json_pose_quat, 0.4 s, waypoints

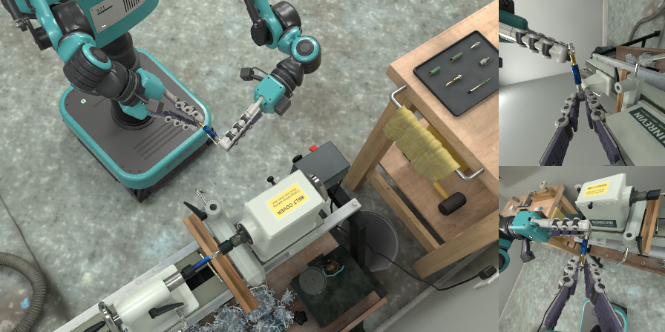R 600 -155 241, 48 50 -72, 0 -82 -57, 10. L 687 -127 224, 6 -96 -26, -6 26 -96, 11. Camera 1027 -471 1198, -25 32 -91, 70 71 5
{"right": {"position": [0.600, -0.155, 0.241], "rotation": [0.289, -0.924, 0.075, -0.239], "gripper": 0.010}, "left": {"position": [0.687, -0.127, 0.224], "rotation": [0.006, -0.044, 0.793, -0.608], "gripper": 0.011}}

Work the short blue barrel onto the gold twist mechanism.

{"right": {"rotation": [0.284, -0.925, 0.073, -0.242], "gripper": 0.000}, "left": {"position": [0.685, -0.128, 0.223], "rotation": [0.002, -0.041, 0.793, -0.608], "gripper": 0.000}}
